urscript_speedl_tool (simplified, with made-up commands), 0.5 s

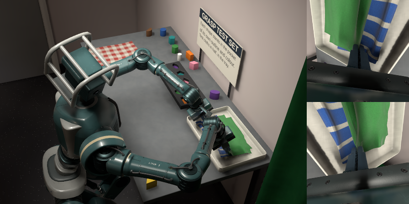R 335 1205 1063, 43 89 15, 84 -46 29, 3. L 264 1205 1246, 44 89 16, -83 46 -31, 3. Base. Camera 1247, 0 66 75, 100 0 0

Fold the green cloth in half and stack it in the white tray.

right: speedl(in_tool([0.001, -0.001, -0.002, 0.00, 0.00, 0.00]), a=5)
right: rq_move(232)
left: speedl(in_tool([0.000, -0.001, -0.002, 0.00, 0.00, 0.00]), a=5)
left: rq_move(233)
set_base([0.000, 0.000, 0.000])
